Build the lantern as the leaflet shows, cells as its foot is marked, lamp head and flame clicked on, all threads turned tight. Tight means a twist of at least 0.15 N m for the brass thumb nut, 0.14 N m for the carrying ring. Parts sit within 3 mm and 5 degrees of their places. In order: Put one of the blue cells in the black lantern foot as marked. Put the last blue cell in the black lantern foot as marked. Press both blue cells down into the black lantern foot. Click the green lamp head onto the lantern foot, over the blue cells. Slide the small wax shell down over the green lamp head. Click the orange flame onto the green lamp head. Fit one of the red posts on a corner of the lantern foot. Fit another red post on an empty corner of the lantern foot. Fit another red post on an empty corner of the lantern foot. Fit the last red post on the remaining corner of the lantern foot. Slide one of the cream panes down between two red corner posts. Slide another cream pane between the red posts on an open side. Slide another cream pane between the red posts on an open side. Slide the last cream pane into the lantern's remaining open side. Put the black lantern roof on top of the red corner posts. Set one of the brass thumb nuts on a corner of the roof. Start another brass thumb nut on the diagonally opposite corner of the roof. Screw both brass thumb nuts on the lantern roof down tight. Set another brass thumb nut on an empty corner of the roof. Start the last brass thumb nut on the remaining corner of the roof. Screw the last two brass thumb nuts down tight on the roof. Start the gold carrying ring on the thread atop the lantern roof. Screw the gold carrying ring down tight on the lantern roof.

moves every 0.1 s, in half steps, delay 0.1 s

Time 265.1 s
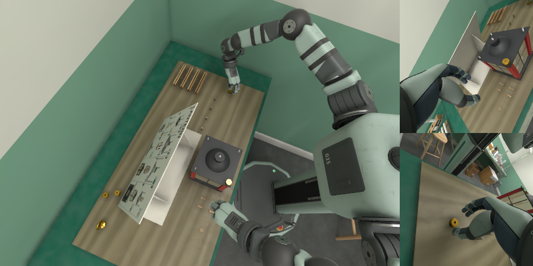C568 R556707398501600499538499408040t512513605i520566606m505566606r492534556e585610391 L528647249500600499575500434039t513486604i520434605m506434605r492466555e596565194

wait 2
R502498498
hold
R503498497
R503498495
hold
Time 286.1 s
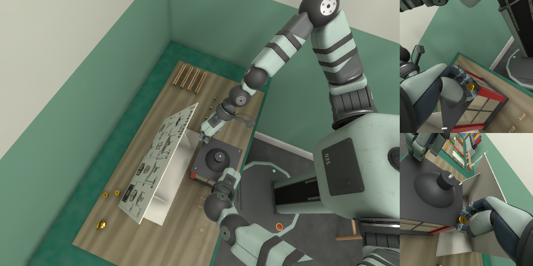C568 R521672315494600496411493455014t511525604i520552606m504552605r492534548e582580368 L538672275505600504431507427015t513475604i520447605m505449606r492465548e562585218

R502500498502594500500 L504498501500594500500
R502500498502588500500 L504498501500588502500
R502498498500580502500t502511497i499491497r499501499 L504498501500580502500
R502498498500556502500 L504498501498554500500
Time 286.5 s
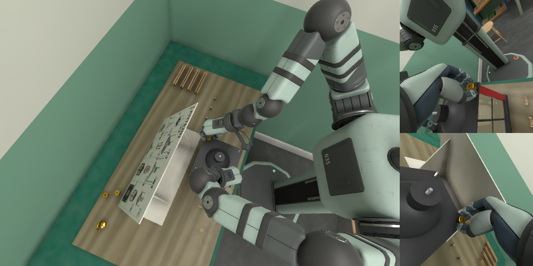C568 R521672316493600501402493517015t513525604i520552606m504552605r492535547e577574345 L538672275507600501402507483015t513475604i520447605m505448606r492464547e559590235

R502500500500530500500 L504498501498528500500t498493499i499504499m500505498r500499499
R504498501500516500500 L504498501500512500500
R504498499500512500500 L504498501500510502500t498493498
R502500498500512500500 L502498500500510502500
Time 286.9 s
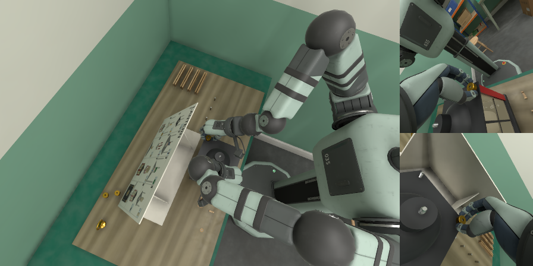C568 R521672316493600502406493533014t512525604i521551606m504552605r491536546e575574338 L538672275507600499400507498015t513476605i520447605m505449606r492463546e560591240

R504498499500510500500 L502498500500510500500
R504498501
R502500500500502500500
Lt498491497i499505498m500506497
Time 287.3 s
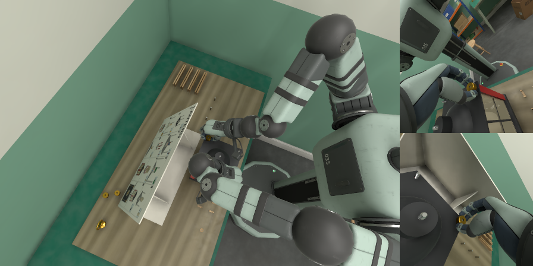C568 R521672316493600502407493537014t512525604i521551606m504552605r491536546e575574336 L538672275507600499400507503015t513476604i520447605m505449606r492463546e560591241

Lt498492498
Li500504499m500505498
hold
Lt498491498
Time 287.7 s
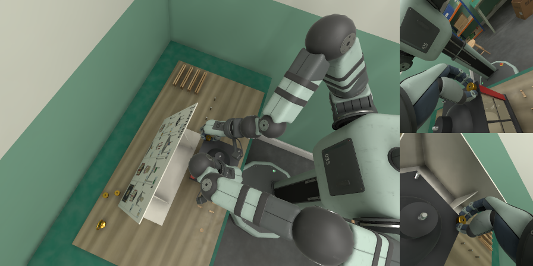C568 R521672316493600502407493537014t512525604i521551606m504552605r491536546e575574336 L538672275507600499400507502015t513476604i520447605m505449606r492463546e560591241

R504500501 Lt498492498
Ri497491497
hold
hold
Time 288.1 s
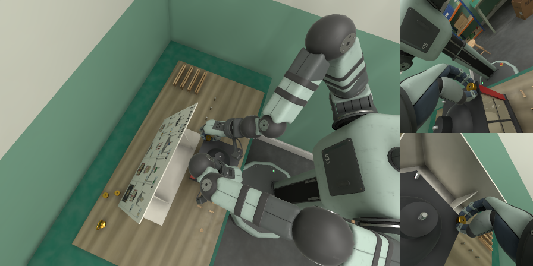C568 R521672316493600502407492537014t512525604i520552606m504552605r491536546e575574336 L538672275507600499400507502015t512476604i520447605m505448606r492463546e560591241

R503500503500496500500t501506498i500495498m500497499 L504498501500498500500t499496499i499502499m500503499
R503500503500490500500t499500500i501500500m500500501 L504498501500490500500t501500500i500499500m500501500
R504500501500472500500t500499500m500501500 L502498500500472502500t500501500m500499500
R504498501500450500500i500501500 L502498498500450502500i500499500
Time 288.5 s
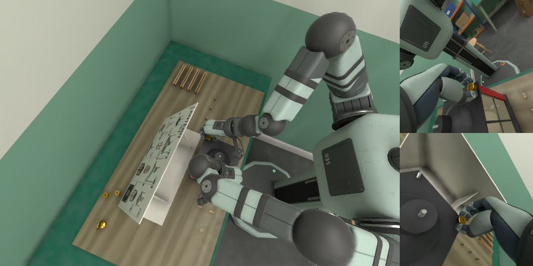C568 R521672316493600502404493528017t512523604i521553606m504552606r491536546e576574340 L538672275507600500400507493017t513477605i520447605m505448606r492463546e559591239

R502498500500428500500t500499500m500501500 L502498498500430500500t500501500i500499500m500499500
R502498500500414500500i500500499m500502500 L502496498500416500500t500501500i500498500m500499500
R502498500500408500500t500496500i500503500m500505500 L502498498500408500500t500504500i500496500m500496500
R502496500500404500500i500504500 L502498498500404500500t500503500i500497500e518480410
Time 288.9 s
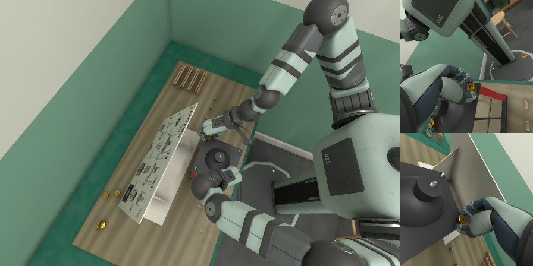C568 R521672316494600498404493472020t512522604i521555606m504555605r491536546e581578364 L538672275505600503420506440021t512479604i520444605m505446606r492463546e561586223

R502496498500400502500t500498500m500502500 L503498497500400500500t500501500i500498500m500496499r500502503
R500498498500394502500m500501500r500499501 L503498497502396500500r500503505
R500500498500388502500t500501500i499501500r500499504 L502498498502392500500r500502506
R500498500500386500500m501501500r501498505 L500498498500390500500r500501505
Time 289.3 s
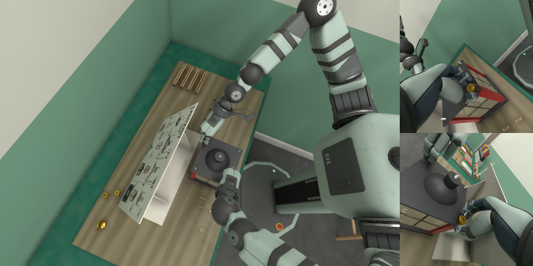C568 R521672316496600493449493414025t512520604i521558606m504557605r491535548e581586374 L538672275501600506482506402025t512480604i520442605m505442605r492466551e568581207

R500498500500386500500r501498505 L500498498500388500500r500500504
R502498498500388500500r500499505 L502498498500388502500
R504498499500392500500i500499500r500500504 L502498500500392502500r500500502
R504498499500404500500 L502498500500404502500e509472559
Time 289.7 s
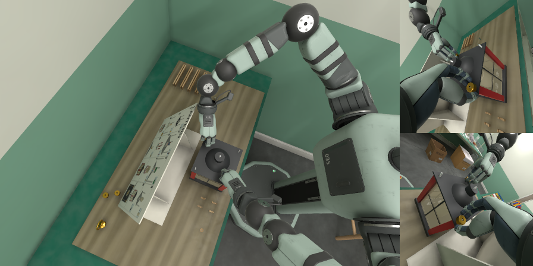C568 R521672316501600493526493404025t512521604i520559606m505558605r491533554e570591363 L538672274496600504558505418025t512480604i520442605m505442605r492466555e574573209

R504500501500412500500 L502498500502412500500e504480575
R502500498500416498500 L502498500502416500500e506480600
R502498498502418498500 L500498500500416500500e509484623
R504498499502418500500 L502498500500416502500e511496623
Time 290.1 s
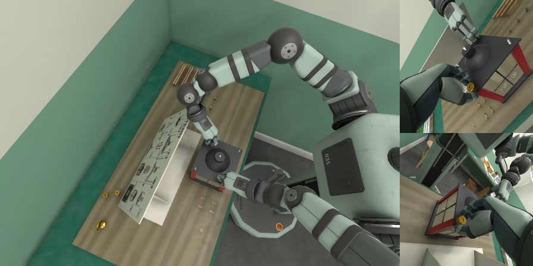C568 R521672316505600495577493437025t512521604i520558606m505558605r492534555e561597349 L538672274494600501594506467025t512480604i520442605m505442605r492466556e576569228

R504498499500418500500 L502498500500416502500
R504498499500422500500 L502498500500418500500
R502498498500438500500 L502498500502434500500
R503498497502456500500 L502500498502454500500
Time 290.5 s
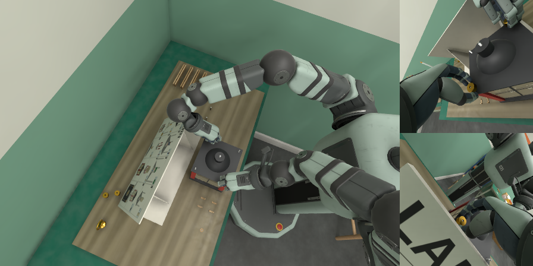C568 R521671316507600499599493486025t512521604i520558606m505558605r492534555e558602336 L538671275493600498597508521025t512480604i520442605m505442605r492466556e580570249

R503498497502476500500 L501500496500474500500
hold
hold
hold
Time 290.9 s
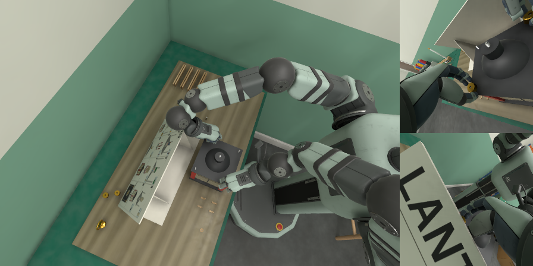C568 R521671316507600500600493496025t512521604i520558606m505558605r492534555e558602333 L538672274493600497594508532025t512480604i520442605m505442605r492466556e581570251

R502500500500502500500t500503500i500495500m500497500 L502500498500502500500t501497500i500503500m500503500
R502502500500506500500t500505500i500493500m500495500 L502500498500506500500t501495500i500505500m500505500
R502500500500514500500i500493499m500495500 L502500498500512500500t500495500
R504500499500524500500t500504500i500493499m500495500 L502500498500524500500t500495500i499505500m500505500
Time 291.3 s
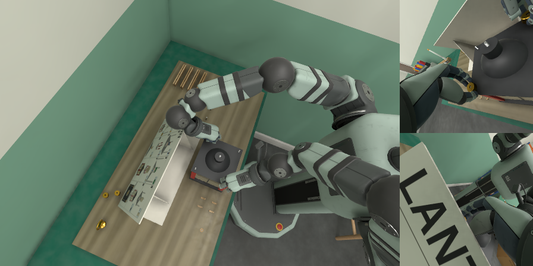C568 R520672316507600500599493492017t512523604i520553606m505555606r492534555e558602334 L538672275493600497596508528018t513477605i520446605m505446605r492466556e581570251

R504498499500544500500t501501499i500497499m500499499 L502498498500544500500t500501500i499500500m500505500
R502498498500566500500t501507498i499496499m500497498r500500499 L500500498500566500500t500497499i499502499m500501499
R502498498500578500500t502512496i499495498m500495497r500500497 L502500498502578500500t500492498i499504499m500502499r500500499
R502498498500582500500t501509498i499496499m500495498 L503500497502584500500t501487496i499507498m500503498r500500497e474504377
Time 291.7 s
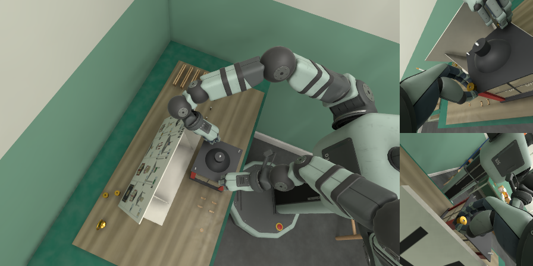C568 R521672316506600497587493452015t512525604i520551605m506554605r492534554e560599344 L538672275493600500599507486016t513476605i520447605m505447605r492466555e577569236

R502498498500584502500 L503500497500586500500t501486496m500505498e488504387
R502498498500586502500r500500498 L502498498500586500500i499507498e499506405
R502498498500586500500t501508498i499495498r500500498 L500498500500588500500t500488497r500500498e492520408
R500498498498592500500r500500498 L500498500502596500500r500500498
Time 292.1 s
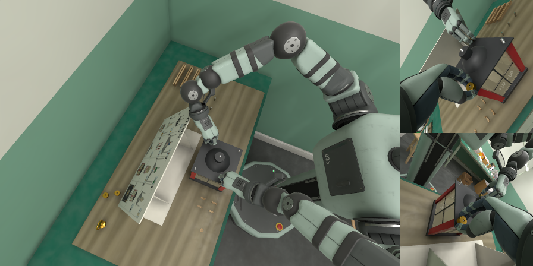C568 R521672316504600494543493410015t512525604i520551605m506554605r492534551e567593359 L538672275495600503573506432015t513475604i520447605m505447605r492466552e576570215

R500498498500600502500r500500498e554478578 L500498500502604500500r500500498
R500498498500606502500i499496499r500500498 L500498500502608502500
R500498500500606502500r500501498 L502498500502608502500t500488496r500500498
R500498500500606500500t501510497 L502498500500608502500
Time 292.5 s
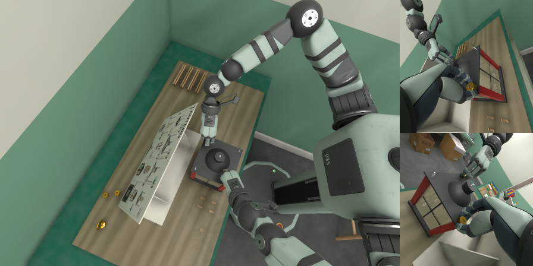C568 R521672315498600493472493404015t513524604i521551605m506553605r492534549e578588373 L538672275500600506507506400015t513475604i520447605m505448605r492466550e570579205

R500498500500606500500t501511497i498495498m499495498r500501499 L502498500500608500500
R502500500500606500500t501512497i498494498m499494498r500501499 L502498500500606500500t499488496r500499498
R502500502502606500500 L502498500500604500500
R502500502502602500500t501511497r500501499e478462425 L502498500500600500500
